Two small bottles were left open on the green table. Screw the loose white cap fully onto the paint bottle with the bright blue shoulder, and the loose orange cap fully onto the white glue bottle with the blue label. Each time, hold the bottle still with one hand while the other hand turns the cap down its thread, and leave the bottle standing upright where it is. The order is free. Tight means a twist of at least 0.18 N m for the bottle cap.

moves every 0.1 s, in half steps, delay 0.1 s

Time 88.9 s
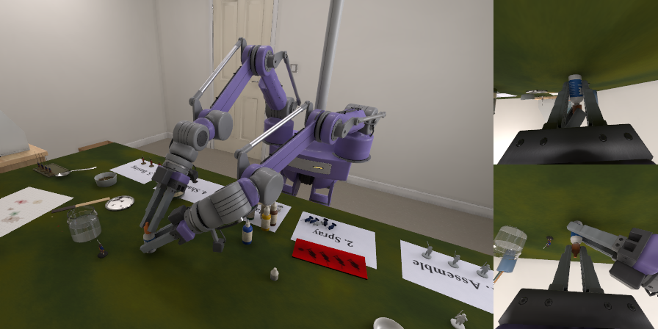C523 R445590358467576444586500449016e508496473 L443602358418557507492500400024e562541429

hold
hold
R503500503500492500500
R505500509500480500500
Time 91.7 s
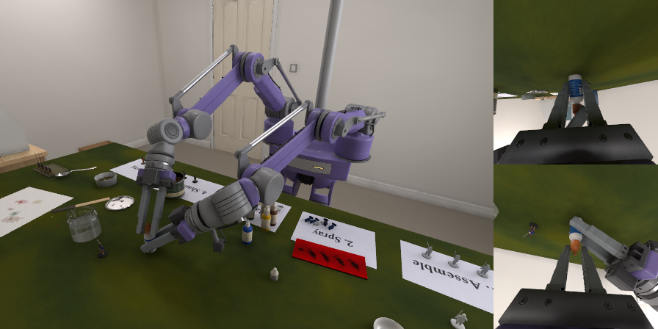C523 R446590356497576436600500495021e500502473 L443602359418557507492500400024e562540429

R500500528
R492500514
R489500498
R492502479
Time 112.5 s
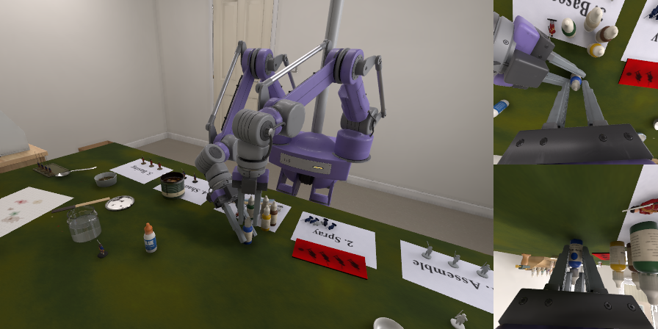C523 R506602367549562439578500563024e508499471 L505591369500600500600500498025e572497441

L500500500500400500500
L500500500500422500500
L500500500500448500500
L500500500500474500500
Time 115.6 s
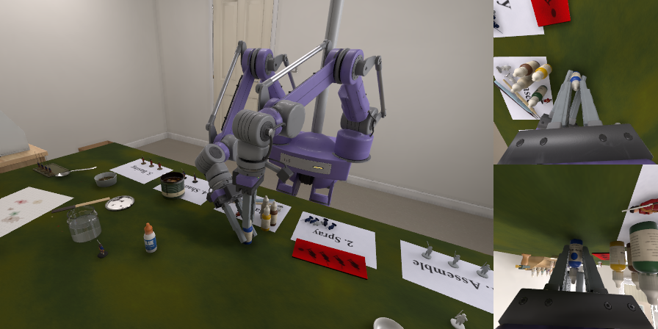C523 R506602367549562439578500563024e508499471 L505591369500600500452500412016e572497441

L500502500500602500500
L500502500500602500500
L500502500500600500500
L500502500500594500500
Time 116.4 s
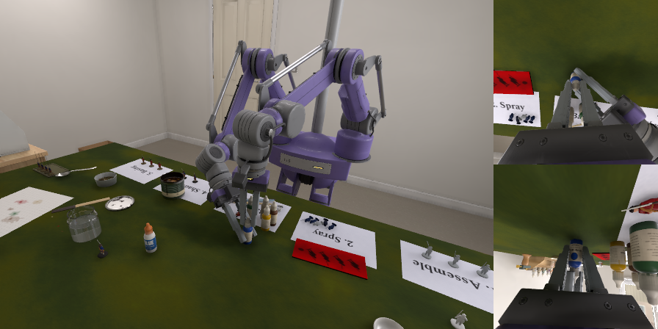C523 R506602367549562438578500562024e508499471 L505592369500600500403500525016e572497441

hold
R500500500500498500514 L499502498500502500514
hold
hold
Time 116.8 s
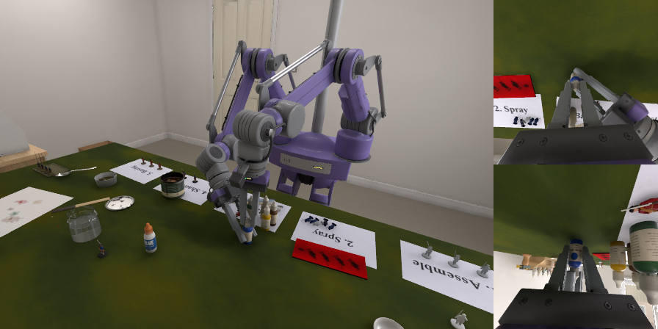C523 R506602367549562438579500562026e509498471 L505592369500600500404500528016e572497441

hold
hold
hold
L501498502
R497494503 L501492502
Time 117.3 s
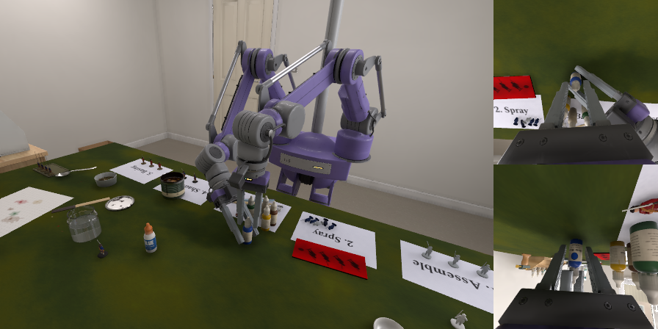C523 R506602367549562438578500563038e508499471 L505592369500600500404500529030e572497441

R493486509 L500482500
R484474519 L505464502
R478460527 L515448505
R474444533 L537440512
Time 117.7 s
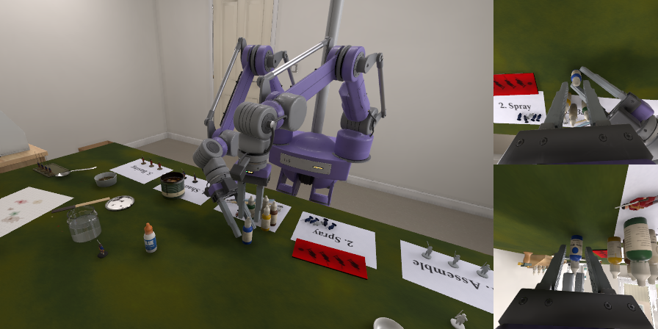C523 R503598370549562438578500563038e508496473 L505586369500600500404500529030e573495442

R470434539 L554444518
R470430550 L548460514
R471432558 L530476510
R471438560 L512488504
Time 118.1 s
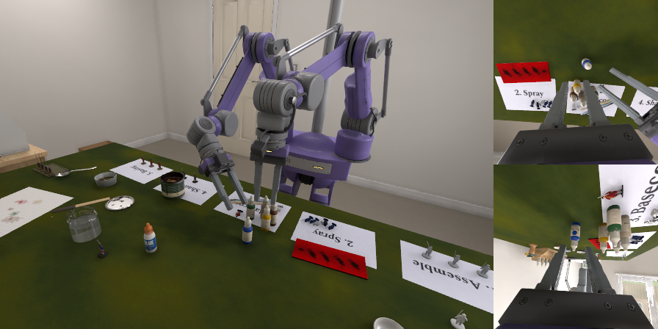C523 R497583380549562438578500562038e509486483 L515575372500600500404500529030e580485447

R472444557 L504496500
R480460544
R490476525
R495490510
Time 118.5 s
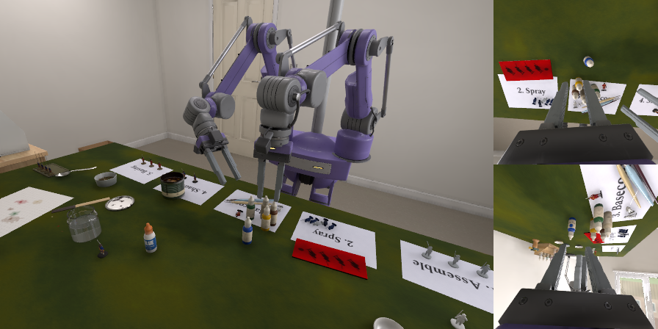C523 R492572391549562438578500562038e511477494 L516574373500600500404500529030e582484448

hold
hold
R500500500
hold
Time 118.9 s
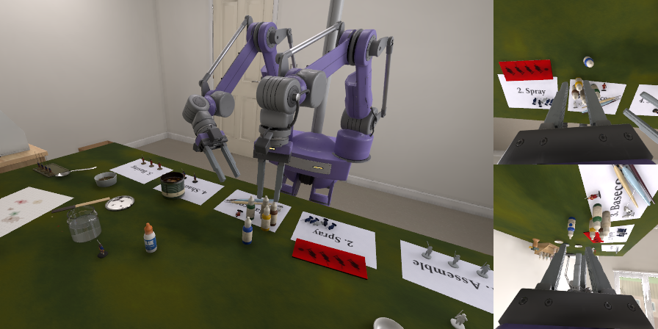C523 R492572392549562438578500563038e512476495 L516574372500600500404500529030e582484448

hold
hold
hold
hold
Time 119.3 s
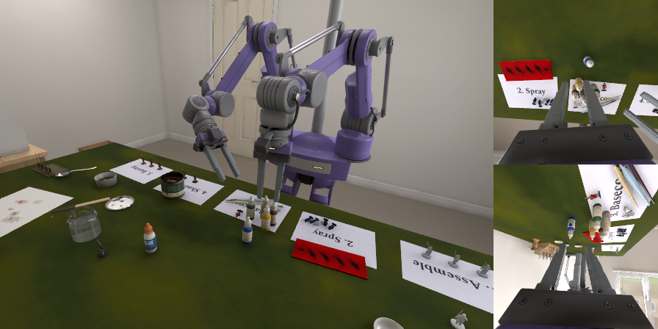C523 R492571392549562438578500563038e512476495 L516574372500600500404500529030e582484448

hold
hold
hold
hold
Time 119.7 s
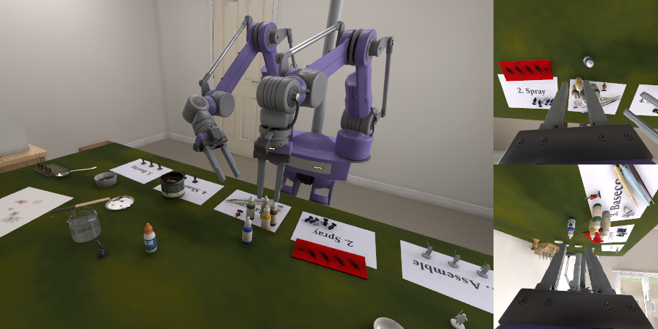C523 R492571392549562438578500563038e512476495 L516574372500600500404500529030e582484448

done
